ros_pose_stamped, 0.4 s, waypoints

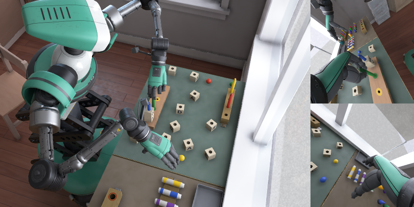R 561 -266 175, 0 0 -100, 100 0 0, 96, tips 15 -12 123, 21 106 124, 4 106 125, -13 107 122, -28 104 102. L 434 43 122, 3 -5 -100, -19 98 -6, 4, tips 16 -37 124, 24 -55 125, 7 -57 125, -10 -42 56, -22 -42 51. Base. Camera 708 -805 1157, -19 60 -78, 95 31 1
right_pose: {position: {x: 0.5610, y: -0.2664, z: 0.1754}, orientation: {x: 0.706, y: 0.708, z: -0.001, w: 0.002}}
right_gripper: {position: 0.0960}
right_thumb: {thumb_x: 0.0150, thumb_y: -0.0120, thumb_z: 0.1231}
right_index: {index_x: 0.0211, index_y: 0.1056, index_z: 0.1242}
right_middle: {middle_x: 0.0040, middle_y: 0.1063, middle_z: 0.1253}
right_ring: {ring_x: -0.0125, ring_y: 0.1067, ring_z: 0.1216}
right_little: {little_x: -0.0281, little_y: 0.1044, little_z: 0.1022}
left_pose: {position: {x: 0.4342, y: 0.0429, z: 0.1220}, orientation: {x: -0.097, y: 0.995, z: -0.028, w: 0.014}}
left_gripper: {position: 0.0037}
left_thumb: {thumb_x: 0.0155, thumb_y: -0.0372, thumb_z: 0.1241}
left_index: {index_x: 0.0244, index_y: -0.0548, index_z: 0.1250}
left_middle: {middle_x: 0.0066, middle_y: -0.0571, middle_z: 0.1248}
left_ring: {ring_x: -0.0104, ring_y: -0.0423, ring_z: 0.0564}
left_little: {little_x: -0.0220, little_y: -0.0419, little_z: 0.0514}
base: {forward: 0.0000, left: 0.0000, turn_left: 0.000}

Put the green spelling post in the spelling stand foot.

right_pose: {position: {x: 0.5617, y: -0.2669, z: 0.1752}, orientation: {x: 0.706, y: 0.708, z: -0.002, w: 0.001}}
left_pose: {position: {x: 0.4357, y: 0.0425, z: 0.1205}, orientation: {x: 0.333, y: 0.942, z: -0.036, w: -0.003}}
left_gripper: {position: 0.0000}
left_thumb: {thumb_x: 0.0163, thumb_y: -0.0509, thumb_z: 0.1194}
left_index: {index_x: 0.0219, index_y: -0.0494, index_z: 0.1223}
left_middle: {middle_x: 0.0062, middle_y: -0.0509, middle_z: 0.1221}
left_ring: {ring_x: -0.0106, ring_y: -0.0425, ring_z: 0.0563}
left_little: {little_x: -0.0216, little_y: -0.0419, little_z: 0.0513}
